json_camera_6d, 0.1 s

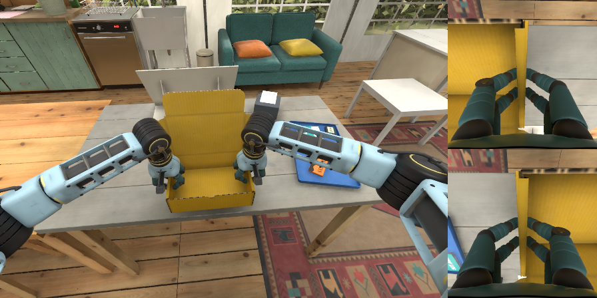R 78 85 640, -1 59 81, -99 8 -7, 3, tips 18 -9 130, 19 10 130, -19 10 131, -19 -9 130. L -167 103 623, -2 59 81, -100 7 -7, 2, tips 18 9 131, 19 -10 131, -19 -10 131, -19 9 130. Base. Head -6 46. Camera 1392, 0 -70 -72
{"right": {"position": [0.078, 0.085, 0.640], "rotation": [0.103, 0.804, -0.586, -0.995, 0.075, -0.071], "gripper": 0.003, "thumb": [0.018, -0.009, 0.130], "index": [0.019, 0.010, 0.130], "middle": [-0.019, 0.010, 0.131], "ring": [-0.019, -0.009, 0.130]}, "left": {"position": [-0.167, 0.103, 0.623], "rotation": [0.094, 0.804, -0.587, -0.995, 0.066, -0.069], "gripper": 0.002, "thumb": [0.018, 0.009, 0.131], "index": [0.019, -0.010, 0.131], "middle": [-0.019, -0.010, 0.131], "ring": [-0.019, 0.009, 0.130]}, "base": [0.000, 0.000, 0.000], "head": [-0.100, 0.800]}

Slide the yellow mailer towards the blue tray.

{"right": {"position": [0.080, 0.085, 0.643], "rotation": [0.100, 0.802, -0.589, -0.995, 0.071, -0.072], "gripper": 0.000, "thumb": [0.018, 0.017, 0.114], "index": [0.019, -0.026, 0.104], "middle": [-0.019, -0.027, 0.103], "ring": [-0.019, 0.027, 0.104]}, "left": {"position": [-0.165, 0.102, 0.626], "rotation": [0.095, 0.804, -0.587, -0.995, 0.066, -0.070], "gripper": 0.000, "thumb": [0.018, -0.018, 0.114], "index": [0.019, 0.028, 0.102], "middle": [-0.019, 0.027, 0.102], "ring": [-0.019, -0.027, 0.103]}, "base": [0.023, -0.024, 0.009], "head": [-0.100, 0.800]}
